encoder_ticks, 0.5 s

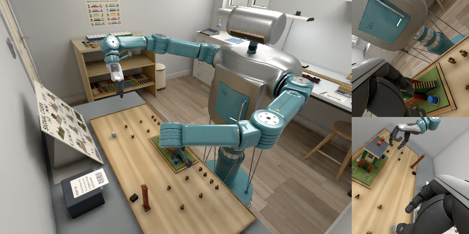R joints 109 39 -94 52 128 -79 -62, 608 -263 220, 0 0 -100, 26 97 0, 12, tips 15 28 124, 15 66 125, 6 44 74. L joints 95 20 -88 52 127 -99 -129, 535 115 120, 10 -27 -96, 92 38 -1, 19, tips 15 -23 124, 16 -71 125, 6 -43 74. Torso joints 283. Base. Camera 844 542 680, -46 -66 -59, -84 54 4
3292,2487,975,2643,3503,1145,1341,12,15,28,124,15,66,125,6,44,74,3132,2275,1048,2639,3488,924,586,19,15,-23,124,16,-71,125,6,-43,74,283,0,0,2048

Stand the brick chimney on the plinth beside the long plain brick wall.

3283,2432,975,2535,3508,1118,1291,12,15,28,124,15,66,125,6,44,74,3136,2334,1087,2616,3499,1036,688,19,15,-24,124,16,-70,125,6,-43,74,283,0,0,2048
